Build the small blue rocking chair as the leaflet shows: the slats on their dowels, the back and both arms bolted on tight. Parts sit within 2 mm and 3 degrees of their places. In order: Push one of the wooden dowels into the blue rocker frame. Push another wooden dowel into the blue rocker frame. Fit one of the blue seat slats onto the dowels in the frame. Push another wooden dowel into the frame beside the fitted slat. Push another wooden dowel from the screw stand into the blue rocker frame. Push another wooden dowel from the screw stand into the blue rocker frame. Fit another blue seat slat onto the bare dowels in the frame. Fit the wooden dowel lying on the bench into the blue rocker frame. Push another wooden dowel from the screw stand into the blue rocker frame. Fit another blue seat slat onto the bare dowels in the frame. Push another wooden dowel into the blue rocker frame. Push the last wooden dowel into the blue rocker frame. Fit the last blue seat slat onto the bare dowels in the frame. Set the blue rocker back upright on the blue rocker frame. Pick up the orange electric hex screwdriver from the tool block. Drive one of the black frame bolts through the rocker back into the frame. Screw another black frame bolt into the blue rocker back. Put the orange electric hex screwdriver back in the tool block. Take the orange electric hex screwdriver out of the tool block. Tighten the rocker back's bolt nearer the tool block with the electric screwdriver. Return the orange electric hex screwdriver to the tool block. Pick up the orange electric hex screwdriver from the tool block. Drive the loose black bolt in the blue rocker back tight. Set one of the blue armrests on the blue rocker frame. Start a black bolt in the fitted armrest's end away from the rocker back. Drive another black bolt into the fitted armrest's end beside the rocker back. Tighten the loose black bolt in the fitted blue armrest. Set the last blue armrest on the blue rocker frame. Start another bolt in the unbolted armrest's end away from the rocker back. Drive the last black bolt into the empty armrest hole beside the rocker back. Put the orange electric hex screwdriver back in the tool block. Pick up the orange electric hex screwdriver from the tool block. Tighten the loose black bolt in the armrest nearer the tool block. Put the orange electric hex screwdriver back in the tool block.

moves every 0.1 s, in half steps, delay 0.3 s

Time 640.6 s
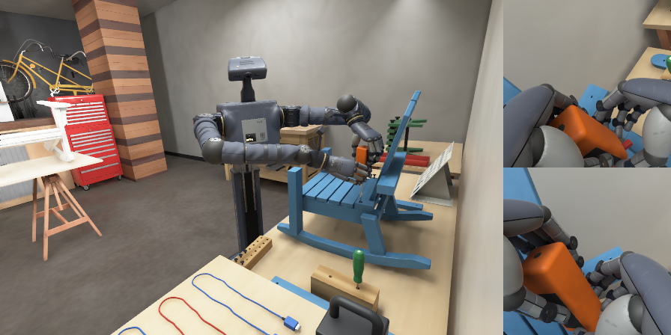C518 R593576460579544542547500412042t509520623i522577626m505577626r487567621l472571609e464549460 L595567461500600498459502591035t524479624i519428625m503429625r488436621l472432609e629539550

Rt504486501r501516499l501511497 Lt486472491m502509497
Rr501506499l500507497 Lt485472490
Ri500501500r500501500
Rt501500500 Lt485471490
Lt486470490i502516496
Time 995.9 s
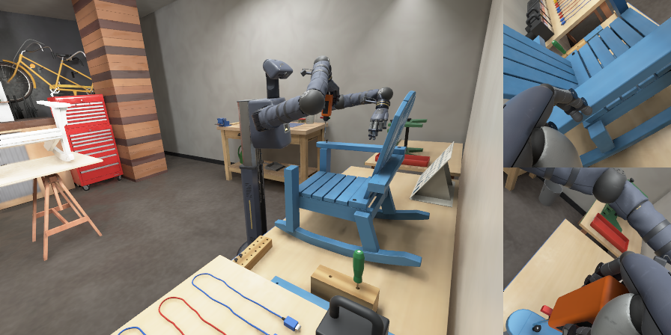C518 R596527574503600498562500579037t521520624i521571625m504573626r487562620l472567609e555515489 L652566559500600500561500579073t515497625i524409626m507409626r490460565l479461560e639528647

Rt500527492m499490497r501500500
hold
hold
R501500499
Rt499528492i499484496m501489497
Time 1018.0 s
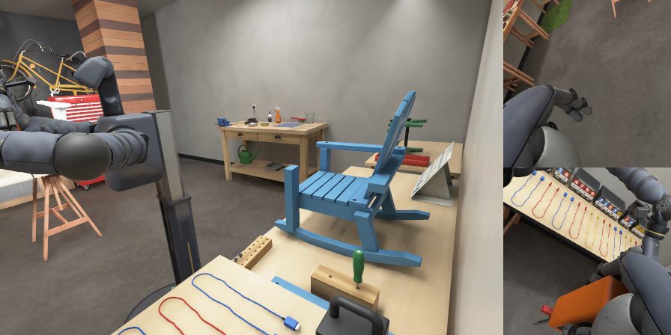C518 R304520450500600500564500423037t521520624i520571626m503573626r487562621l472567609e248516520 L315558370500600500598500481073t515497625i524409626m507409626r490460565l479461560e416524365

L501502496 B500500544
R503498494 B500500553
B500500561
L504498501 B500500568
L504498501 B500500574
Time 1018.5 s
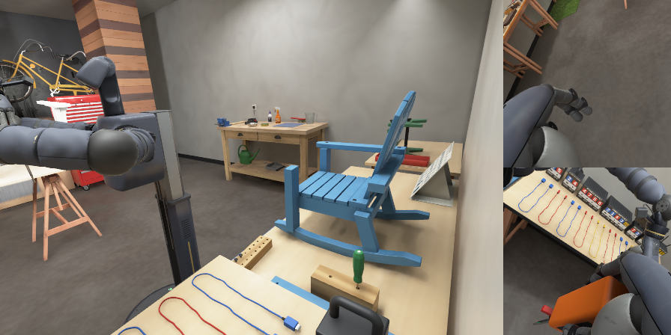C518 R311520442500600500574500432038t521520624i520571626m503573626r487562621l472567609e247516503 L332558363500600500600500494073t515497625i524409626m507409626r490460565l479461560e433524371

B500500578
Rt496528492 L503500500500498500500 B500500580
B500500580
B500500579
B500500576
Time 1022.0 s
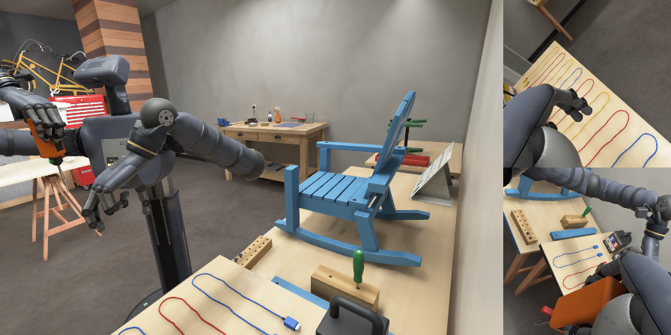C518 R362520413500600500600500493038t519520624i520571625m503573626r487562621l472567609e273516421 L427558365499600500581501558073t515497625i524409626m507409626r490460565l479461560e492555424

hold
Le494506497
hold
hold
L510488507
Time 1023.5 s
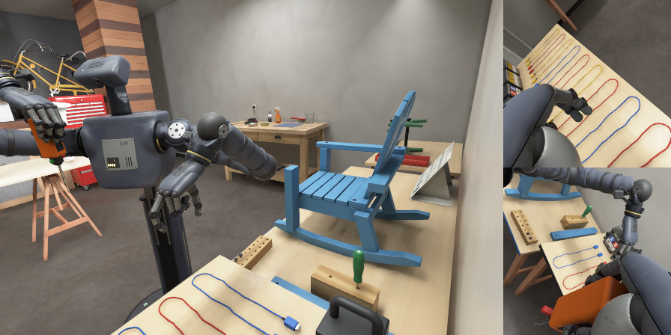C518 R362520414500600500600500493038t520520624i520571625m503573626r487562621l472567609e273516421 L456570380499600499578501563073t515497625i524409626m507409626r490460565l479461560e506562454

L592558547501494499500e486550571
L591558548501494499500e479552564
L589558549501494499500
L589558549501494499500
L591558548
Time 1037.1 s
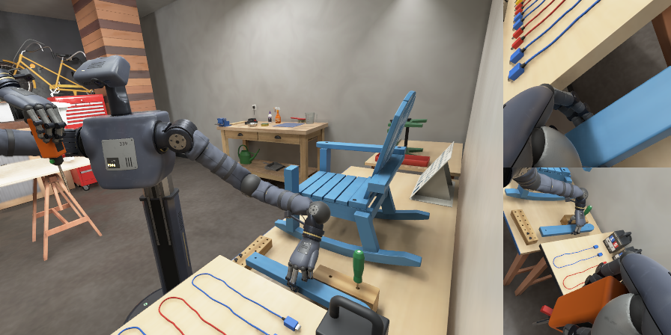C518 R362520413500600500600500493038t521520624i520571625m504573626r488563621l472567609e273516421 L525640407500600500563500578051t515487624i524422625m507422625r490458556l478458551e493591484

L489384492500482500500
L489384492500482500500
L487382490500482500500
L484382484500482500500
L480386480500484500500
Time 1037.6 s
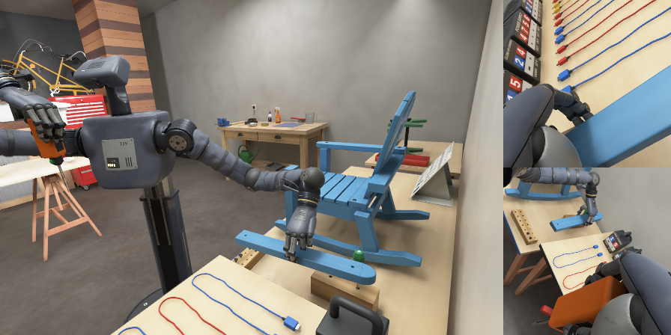C518 R362520413500600500600500493038t521520624i520571625m504573626r488563621l472567609e273516421 L523610404500600500550500587051t515487624i524422625m507422625r490458556l478458551e497585485

L473390476500488500500
L467392470500490500500
L459396462500492500500
L452402458500494500500
L446408452
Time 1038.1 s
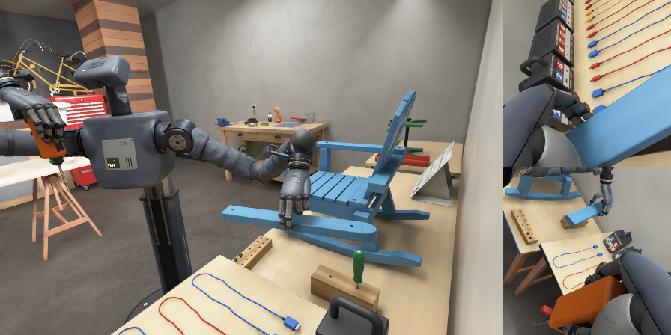C518 R362520413500600500600500493038t521520624i520571625m504573626r488563621l472567609e273516421 L518581399500600500537500593051t515487624i524422625m507422625r490458556l478458551e504575479

L442414448499498501500
L441418446
L443422449
L455434458
L466452469
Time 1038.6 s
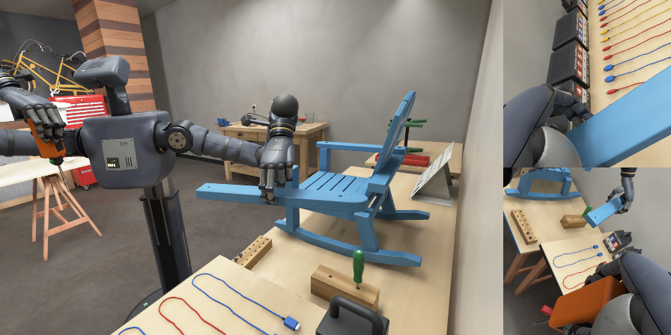C518 R362520413500600500600500493038t521520624i520571625m504573626r488563621l472567609e273516421 L504557386500600500533500594050t515487624i524422625m507422625r490458556l478458551e512554469

L482474484
L494490494
hold
hold
L500496503500500500500
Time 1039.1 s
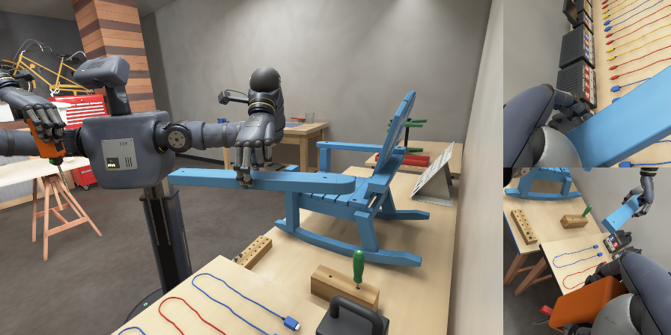C518 R362520413500600500600500493038t521520624i520571625m504573626r488563621l472567609e273516421 L495545378500600500533500594050t515487624i524422625m507422625r490458556l478458551e514537467

R497490503e500492500 L499490501e500490500
R497480503e500480500 L499478501e500478500
R499466501e500468500 L499464501e500466500
R500456503e501458501 L500454503e500456500
R500448503e504454499 L500446503e500450500
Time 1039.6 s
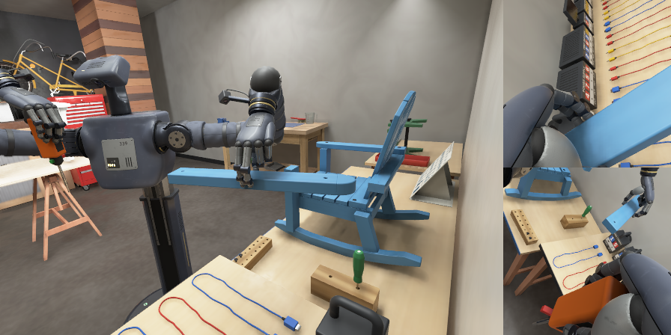C518 R362519413500600500600500493038t521520624i520571625m504573626r488563621l472567609e273514421 L495544378500600500533500594050t515487624i524422625m507422625r490458556l478458551e514535467

R499446501e504452499 L497444503e500448500
R499452501e501454499 L499448501e500452500
R499454501e500454500 L499454501e500452500
R499454501e500454500 L499452501e500454500
R499454501e500454500 L499454501e500454500
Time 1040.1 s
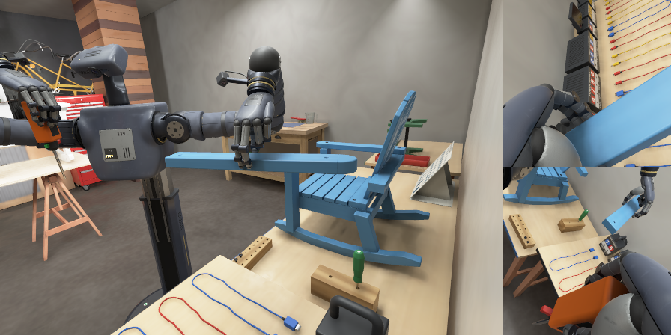C518 R362507413500600500600500493038t520520624i520571625m504573626r488563621l472567609e273502421 L495532378500600500533500594050t515487624i524422625m507422625r490458556l478458551e514523467

R497452503e500454500 L499450501e500454500
R497452503e500454500 L499452501e500454500
R499452501e500454500 L499450501e500454500
R500452503e500452500 L500452503e500452500
R500452503e500452500 L500452503e500452500
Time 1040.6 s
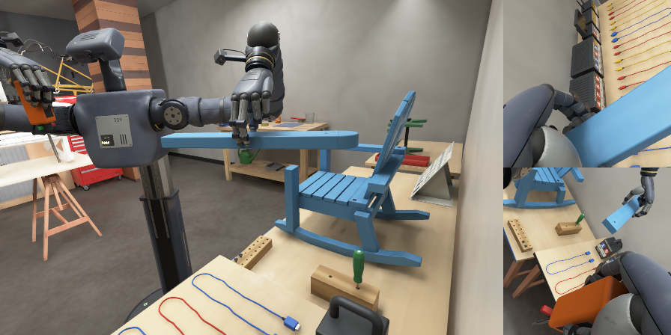C518 R362495413500600500600500493038t521520624i520571625m504573626r488563621l472567609e273490421 L495520378500600500533500594050t515487624i524422625m507422625r490458556l478458551e514511467

R500454503e500454500 L497452503e500452500
R499460501e499458501 L497456503e500458500
R499468501e497466500 L499466501e500468500
R497480503e497480500 L499480501e500484500
R499492501e497494500 Le500494500
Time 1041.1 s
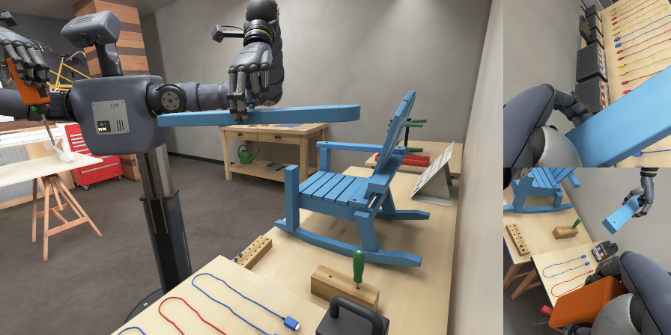C518 R362483413500600500600500493038t521520624i520571625m504573626r488563621l472567609e273478421 L495508378500600500533500594050t515487624i524422625m507422625r490458556l478458551e514499467

hold
hold
hold
hold
B500500503
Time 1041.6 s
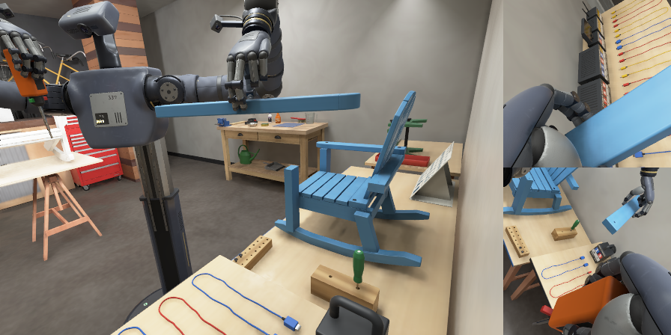C518 R362480413500600500600500493038t520520624i520571625m504573626r488563621l472567609e273476421 L495505378500600500533500594050t515487624i524422625m507422625r490458556l478458551e514497467

B500500512
B500500524
L503496503 B500500537
B500500549
Rt498530491i499484496r501498499 L506496506 B500500559
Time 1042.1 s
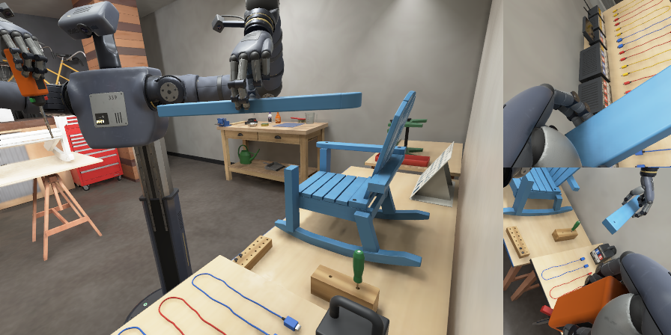C518 R364480413500600500600500497038t521520624i520571625m504573626r488563621l472567609e275476418 L498505382500600500530500595050t515487624i524422625m507422625r490458556l478458551e515497472

L503496506 B500500566
R501496504 L500496506 B500500572
B500500577
B500500579
B500500579
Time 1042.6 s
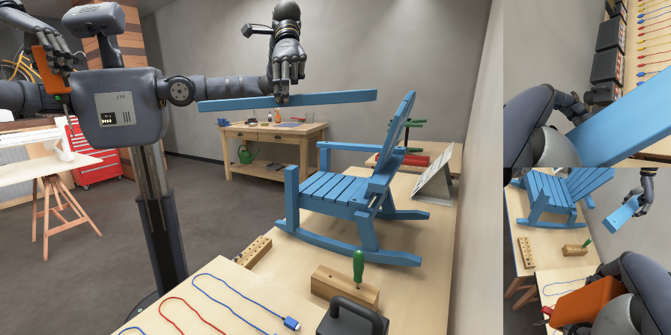C518 R384480412500600500598500518037t521520624i519571625m503573626r488562621l472567609e296476397 L522505411500600500509500600050t515487624i524422625m507422625r490458556l478458551e517498502

B500500576
B500500572
B500500566
B500500558
B500500547
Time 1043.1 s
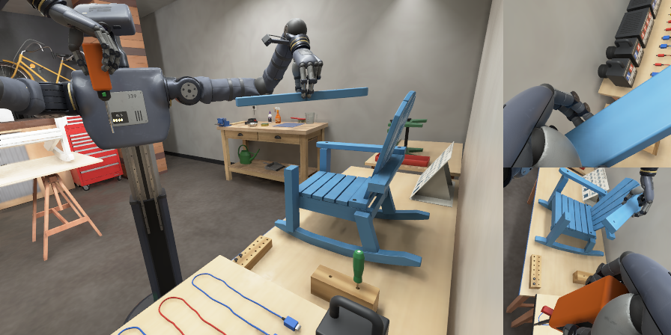C518 R409480418500600500589500545037t521520624i519571625m503573626r488562621l472567609e328476379 L541505456499600500480500598050t515487624i524422625m507422625r490458556l478458551e511498541

R496498499 B500500536
R494498497 L496496496 B500500524
B500500511
R494498497 L494496494
L496494496
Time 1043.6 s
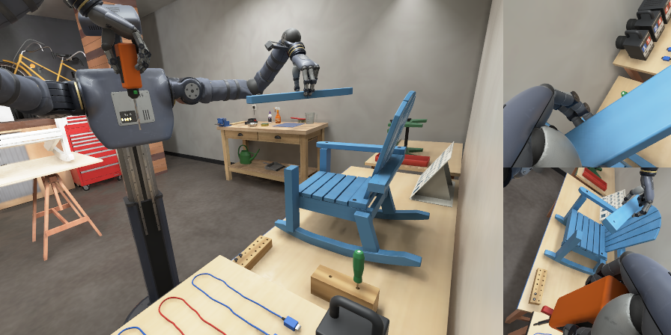C518 R421480424500600500581500559037t521520624i519571625m503573626r488562621l472567609e348476372 L546505483500600500465500594050t515487624i524422625m507422625r490458556l478458551e502498563

hold
hold
hold
L501482501500494500500
L504474499500488500500
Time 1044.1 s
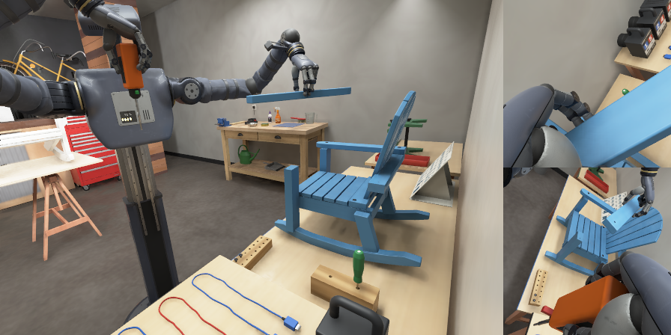C518 R421480424500600500580500559037t521520624i519571625m503573626r488562621l472567609e348476372 L546505483500600500464500593050t515487624i524422625m507422625r490458556l478458551e502497563

L508492494500478500500
L513522493500468500500
L517538494500464500500
L518540496499462499500
L518540496499462499500
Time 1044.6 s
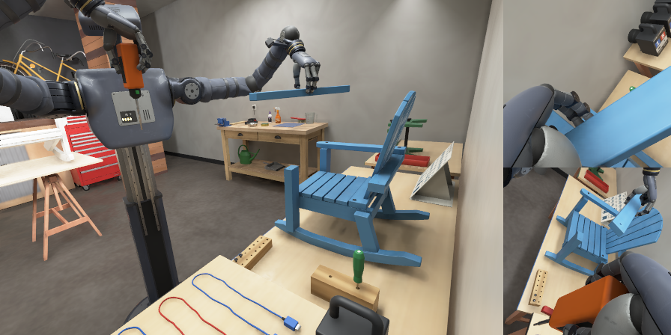C518 R421480424500600500580500559037t521520624i519571625m503573626r488562621l472567609e348476372 L548505482499600500451500587050t515487624i524422625m507422625r490458556l478458551e502495563

L517538494500462500500
L516536493501464499500
L514536491501464499500
L516538493500462500500
L517538494500462500500
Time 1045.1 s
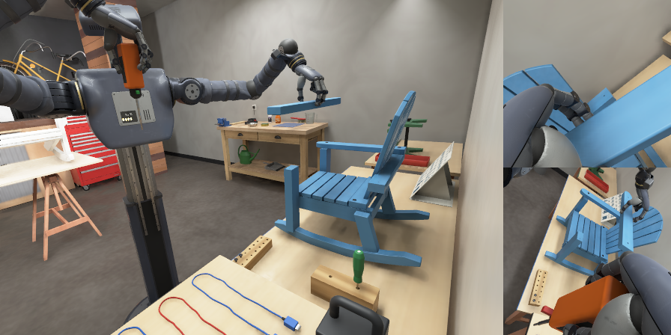C518 R421480424500600500580500559037t521520624i519571625m503573626r488562621l472567609e348476372 L553516480500600500424500565050t515487624i524422625m507422625r490458556l478458551e502499563

L518538496500464500500
L518538496500464500500
L517538494499462499500
L516536493499462499500
L513536493500462500500
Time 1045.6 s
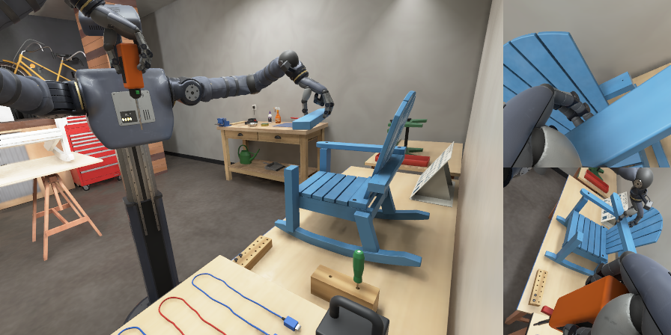C518 R421480424500600500580500559037t521520624i519571625m503573626r488562621l472567609e348476372 L558528479499600500407499536050t515487624i524422625m507422625r490458556l478458551e503490561

L510536496500462500500
L506536500500462500500
L501534501499462499500m499513498r500499500
L497534503499464499500
Rt497529492r500498499 L492534503500464500500
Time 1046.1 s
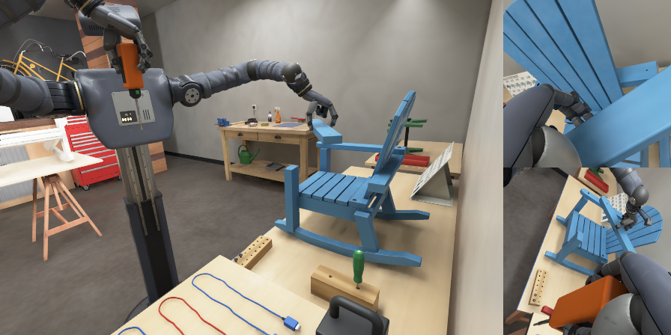C518 R421480424500600500580500559037t521520624i519571625m503573626r488562621l472567609e348476372 L562539477499600500400499502050t515487624i524422625m507422625r490458556l478458551e505476552

L486532506500462500500
L480532509500462500500
L477532511500462500500
L473530513501462501500
Ri501485497 L470530513501462501500
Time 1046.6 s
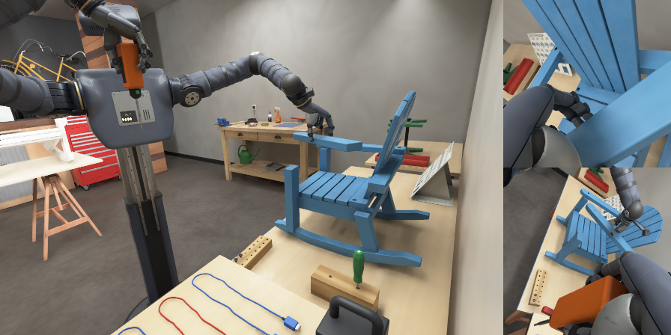C518 R421480424500600500580500559038t520520624i519571625m503573626r487562620l472567609e348476372 L560549479500600499405500468051t515487624i524422625m506422626r490457556l478458551e508472542

L470530513500464500500
L470532513500464500500
L470532513500464500500
Rt498527492i500486496 L476534507500464500500
L487534499500464500500
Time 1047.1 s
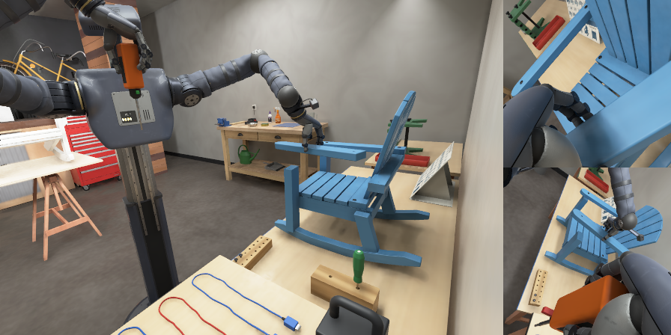C518 R421480424500600500580500559038t520520624i520571626m503573626r488562620l472567609e348476372 L553558482500600500421500438051t515487624i524422625m506422626r490457556l478458551e510471534

Rt498526493 L516532482500476500500
Rt498527493 L540528466500488500500
Rt498529492i500485497 L551522457e504510425
L551518457e501512428
L545514463e498510428
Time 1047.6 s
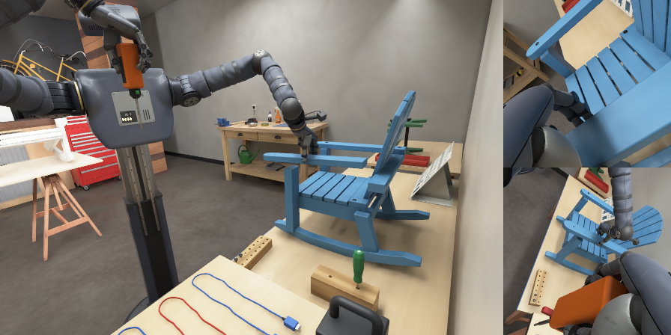C518 R421480424500600500580500559038t520520624i520571625m504573626r488562620l472567609e348476372 L554568479500600500439500420051t515487624i524422625m506422626r490457556l478458551e513474520

Ri500485496 L537512472e490496425
Rt498527492i500486496 L521502484m500514496e490490448
L507496496e494492480
Rt499526493i500487497 L499494501
Rt499527492
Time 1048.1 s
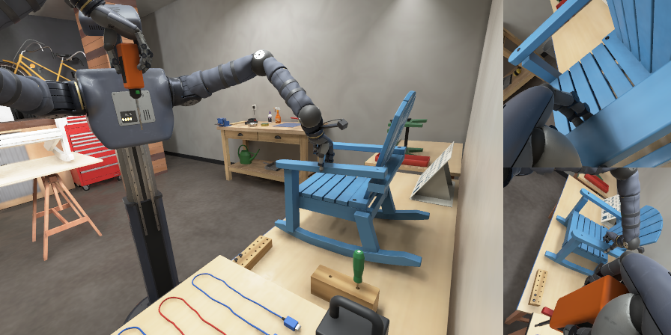C518 R421480424500600500580500559038t520519624i520571626m504573626r488562620l472567609e348476372 L565573470500600500440500420051t515487624i524422625m506422626r490457556l478458551e511475502

Rt499529492i500485496 L497498503
L496506501503500506500e491492469
L497508497504500510500e482486442
L500504494e480486446
L499502499e487492467
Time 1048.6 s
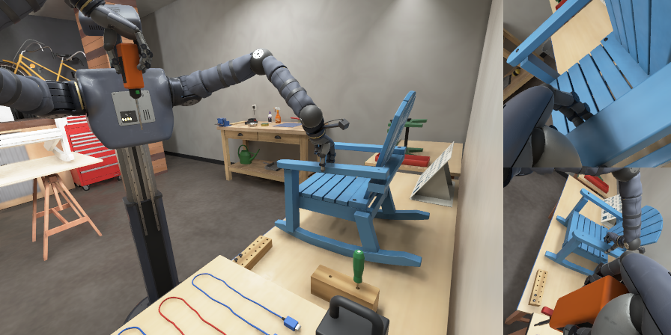C518 R421480424500600500580500559038t520520624i520571626m504573626r488562620l472567609e348476372 L564573471498600501440499420050t515487624i524422625m507422626r490457556l478458551e510474499

L497500503e493494484
hold
hold
hold
hold
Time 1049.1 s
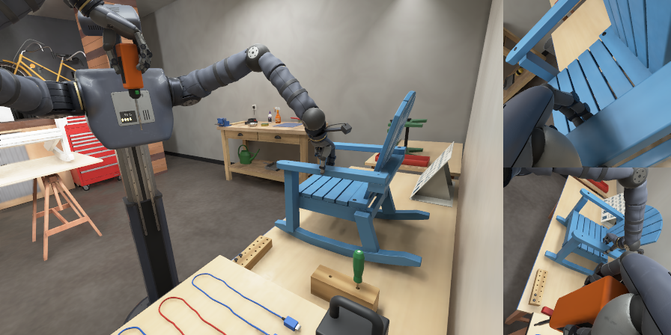C518 R421480424500600500580500559038t520520624i520571626m504573626r488562620l472567609e348476372 L564575470496600502440499420050t515487624i524422625m507422626r490457556l478458551e507472491

hold
L497494497
L499492499
hold
hold
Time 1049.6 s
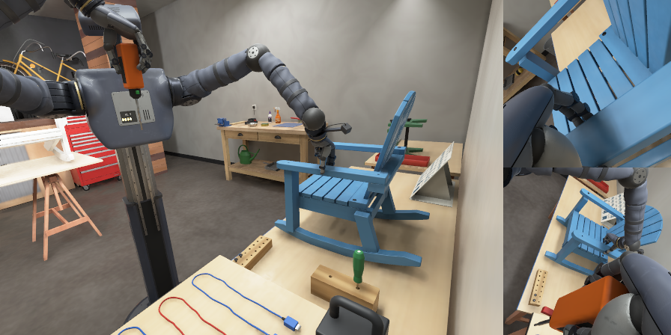C518 R421480424500600500580500559038t520520624i520571626m504573626r488562620l472567609e348476372 L564575470496600502440499420050t515487624i524422625m507422626r490457556l478458551e507472491

L499496499
hold
hold
hold
L497496503
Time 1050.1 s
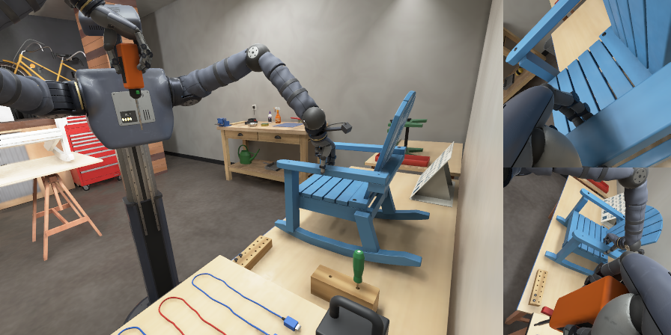C518 R421480424500600500580500559038t520520624i520571626m504573626r488562620l472567609e348476372 L564574470496600502440499420050t515487624i524422625m507422626r490457556l478458551e507472491

Rt500529492i499485496 L499496507 B500500498
R494498500 L501496510 B500500495
R492498497500502500500 L500496511 B500500491
R489498494500504500500 L500496514500498500500 B500500487
R487496496 L500494520500496500500 B500500484
R487496496500502500500 L501494527500496500500 B500500482
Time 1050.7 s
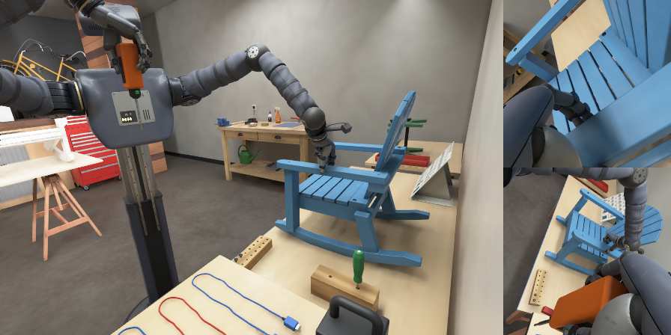C518 R420480424500600500581500559038t521520624i519571625m503573626r488562620l472567609e346476372 L565575469496600502439499421050t515487624i524422625m507422626r490457556l478458551e507472490

R489498497500502500500 L504494535500494500500 B500500480
R492498500500502500500 L506496542500494500500 B500500478
R494498500500502500500 L506496548500492500500 B500500477
L507496552500492500500 B500500478
L509496554500492500500 B500500479
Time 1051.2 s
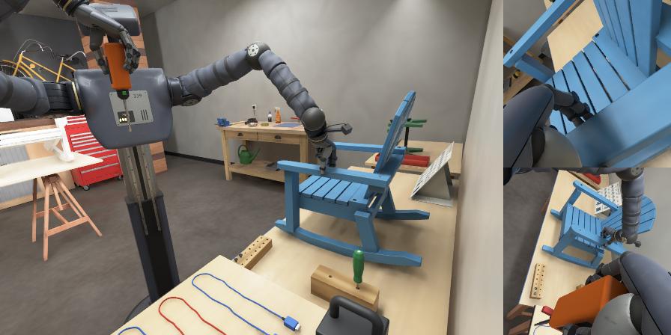C518 R413480420500600500586500551037t521520624i519571625m503573626r488562620l472567609e335477375 L564574464496600502437499422050t515487624i524422625m507422626r490457556l478458551e508471486

L507496555500492500500 B500500480
L507496552500492500500 B500500481
R500496503 L507496549500492500500 B500500483
R503496503 L506496545500494500500 B500500486
R506498503499498499500 L506496542500494500500t500473495 B500500490
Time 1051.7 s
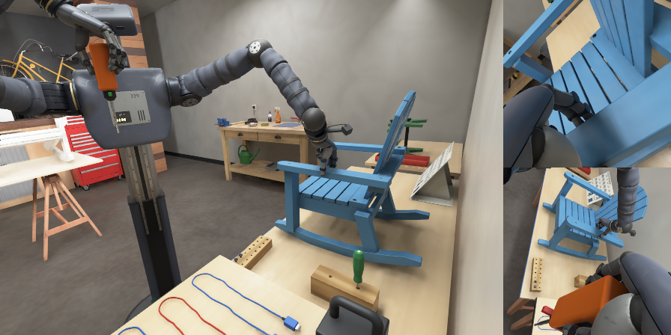C518 R406480417500600500590500543037t521520624i519571625m503573626r488562620l472567609e325477378 L563574463496600502436498423050t515487624i524422625m507422626r490457556l478458551e509469485

R507498504499496499500 L506496537500494500500 B500500494
R508498506500496500500 L504496530
R508498506 L503498523501496499500
R507498504500498500500 L503498517
L500496511500498500500
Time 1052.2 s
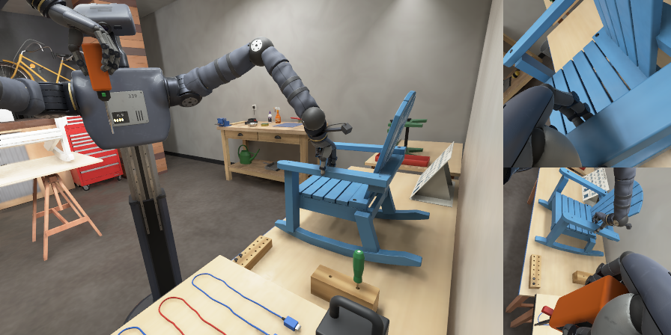C518 R404480416500600499591500541037t521520624i519571625m503573626r488562620l472567609e323476380 L564574466495600501438498422050t515487624i524422625m507422626r490457556l478458551e511468487

R499496501500498500500 L497494506
hold
Rt498529492r500499500 L499496501
hold
hold
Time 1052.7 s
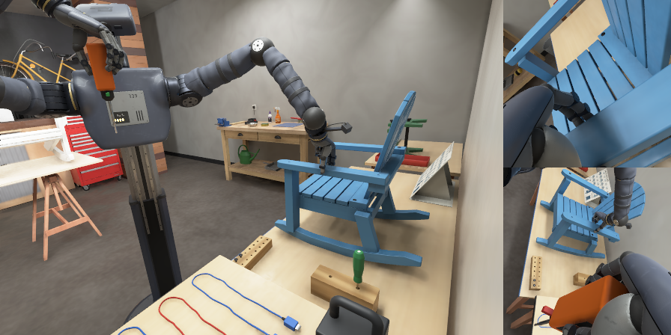C518 R406480417500600500590500543037t521520624i519571625m503573626r488562620l472567609e325476380 L564574470496600501439498421050t514487624i524422625m507422626r490457556l478458551e511468488

Lt502473495
R497498500
hold
L500496500499496501500
hold
L500500503500496500500
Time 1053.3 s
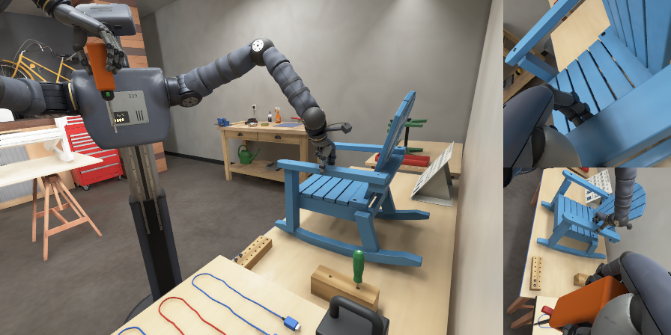C518 R406480417500600500590500543037t521520624i519571625m503573626r487562621l472567609e325476380 L565574470496600502439499421050t514487624i524422625m507422626r490457556l478458551e511468488

L499502501
hold
hold
Rt497528492r501500500
L500498500
